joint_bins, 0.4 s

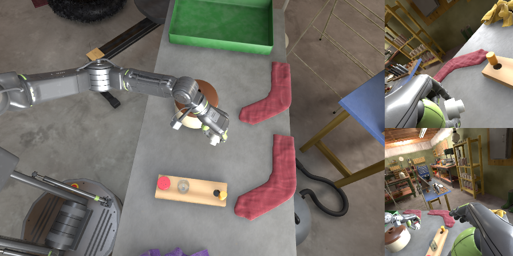R joints 58 31 -26 128 -115 81 -102, 424 -24 397, -2 79 -62, 98 12 13, 96, tips 15 -12 123, 21 106 124, 4 106 125, -13 107 122, -28 104 102. L joints 40 50 -24 76 60 -59 -8, 603 416 113, 12 -2 -99, -97 19 -12, 20, tips 15 -22 124, 16 -71 125, 6 -45 63, -10 -43 56, -22 -42 51. Torso joints 432. Base. Camera 591 38 935, -8 43 -90, 96 27 4

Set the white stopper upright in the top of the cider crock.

128 128 128 128 128 128 128 255 128 128 128 128 128 128 128 128 128 128 128 128 128 128 128 113 155 122 168 104 144 122 14 128 128 128 128 128 128 128 128 128 128 128 128 128 128 128 128 128 128 128
